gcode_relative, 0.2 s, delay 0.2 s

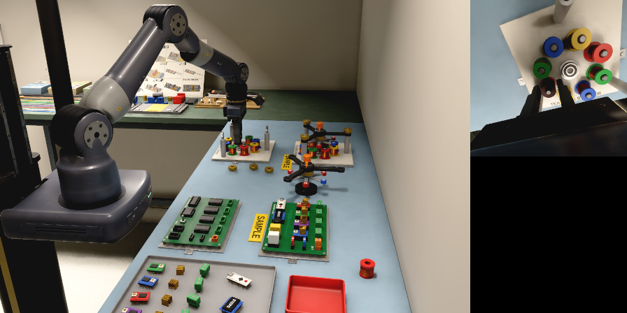R 366 493 34, 1 0 -100, -4 -100 0, 35. Base. Camera 570 -952 540, -14 92 -37, 99 14 -3

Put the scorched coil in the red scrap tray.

G91 G1 X0.0 Y0.0 Z0.0 A0.0 B0.0 C0.0 S0.0
